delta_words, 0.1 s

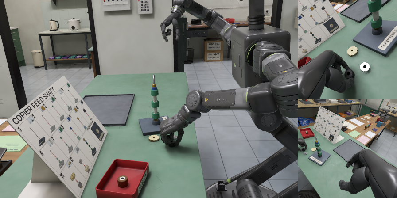R 105 202 1388, 13 91 -40, -95 0 -32, 26, tips 15 18 124, 15 75 125, 6 44 74, -10 40 66, -21 39 59. L 58 522 903, 4 98 17, 98 0 -21, 11, tips 15 -28 124, 16 -65 125, 6 -43 69, -10 -40 61, -21 -39 55. Base. Camera 540, -2 35 94, 100 6 0

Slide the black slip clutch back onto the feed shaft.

R right 0 tipaway 0 open 1t500500500i500500500m500500500r500500500l500500500 L right 0 tipaway 0 close 11t501487496i501512497m500500497r500500497l500500498 B500500500
